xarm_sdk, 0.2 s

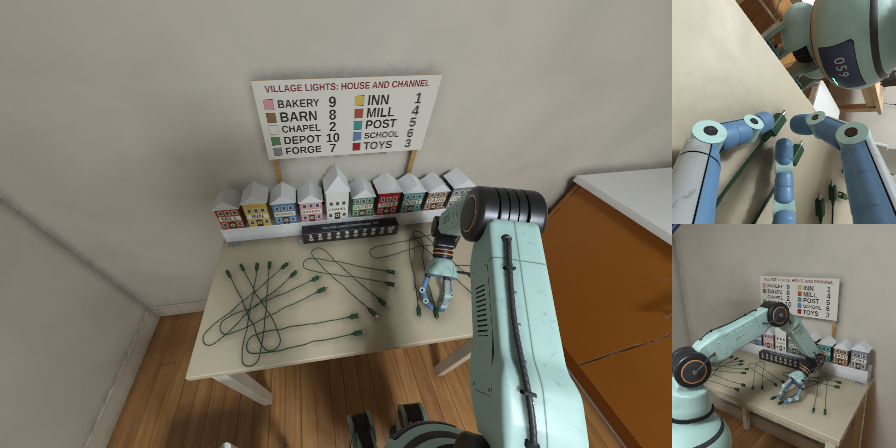R 311 -158 827, -77 28 -57, -4 88 48, 20, tips 0 -19 146, 13 8 144, -16 10 146. Base. Camera 54 198 1503, 69 -10 -71, -14 -99 0
arm.set_servo_cartesian([311.1, -158.4, 827.4, 139.8, -41.8, -148.2])
arm.set_gripper_position(117)
arm.move_thumb(0.0, -19.3, 146.1)
arm.move_index(13.1, 7.6, 144.3)
arm.move_middle(-16.3, 9.6, 146.3)
base.move(0.0, 0.0, 0.0)

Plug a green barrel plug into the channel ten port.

arm.set_servo_cartesian([321.1, -160.9, 848.2, 141.6, -41.0, -149.4])
arm.set_gripper_position(134)
arm.move_thumb(0.0, -19.6, 146.1)
arm.move_index(16.7, 9.6, 145.6)
arm.move_middle(-16.6, 9.7, 146.3)
